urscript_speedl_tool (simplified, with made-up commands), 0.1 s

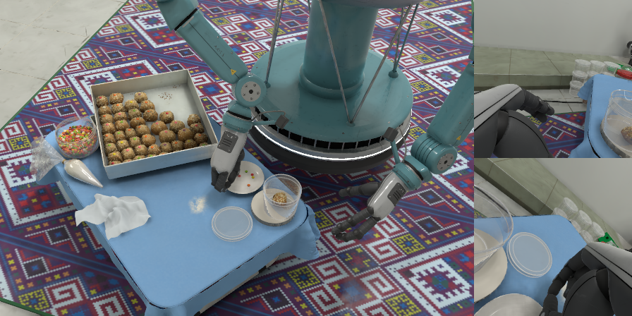R -8 819 708, 0 100 0, -52 0 -85, 0, tips 18 37 106, 19 53 108, 6 44 70. L 236 814 633, -73 66 19, 25 0 97, 95, tips 15 8 124, 21 -102 125, 4 -102 126. Camera 851, 1 72 70, 100 -2 0

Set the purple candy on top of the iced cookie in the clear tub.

right: speedl(in_tool([0.071, 0.007, 0.002, 0.01, -0.06, -0.29]), a=5)
right: rq_move(255)
right: set_thumb([0.000, 0.000, 0.000])
right: set_index([0.000, 0.000, 0.000])
right: set_middle([0.000, 0.000, 0.000])
left: speedl(in_tool([0.000, 0.000, 0.000, 0.00, 0.00, 0.00]), a=5)
left: rq_move(2)
left: set_thumb([0.000, 0.000, 0.000])
left: set_index([0.000, 0.000, 0.000])
left: set_middle([0.000, 0.000, 0.000])
